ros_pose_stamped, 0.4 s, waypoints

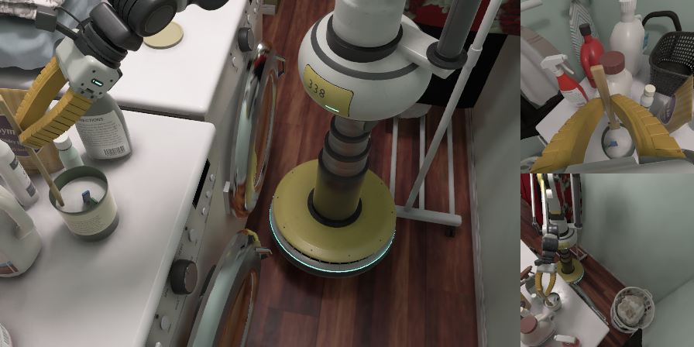R 796 -72 1257, 78 -23 -59, -28 -96 0, 14. Camera 903 511 1812, -42 -42 -80, -70 72 0
pose: {position: {x: 0.7958, y: -0.0716, z: 1.2571}, orientation: {x: 0.882, y: -0.127, z: 0.450, w: 0.066}}
gripper: {position: 0.0137}

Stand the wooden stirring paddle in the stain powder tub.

pose: {position: {x: 0.7992, y: -0.0719, z: 1.2006}, orientation: {x: 0.886, y: -0.104, z: 0.448, w: 0.054}}
gripper: {position: 0.0089}
